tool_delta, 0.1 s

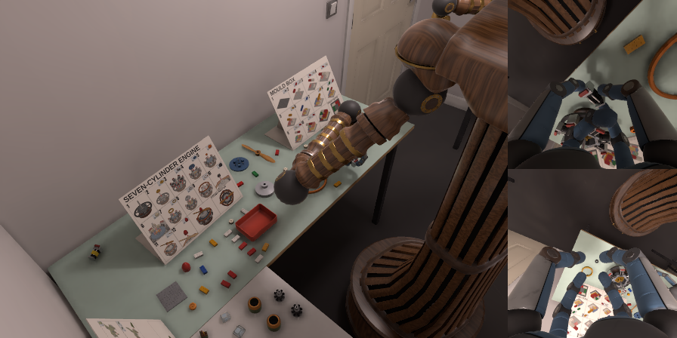R 651 849 1390, 0 100 0, -90 0 -44, 43, tips 0 -32 179, 32 0 179, 0 31 179, -32 0 179. L 323 1098 1160, 14 98 14, -69 20 -69, 0, tips 0 27 179, 34 1 185, 0 26 113, -34 -1 185. Base. Camera 1965, -6 70 72, 100 9 0

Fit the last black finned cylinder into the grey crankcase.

R500500500500500500499t500499500i500500500m500500500r500500500 L498501528500500500500t500500500i492500498m500500499r508500498 B500500500
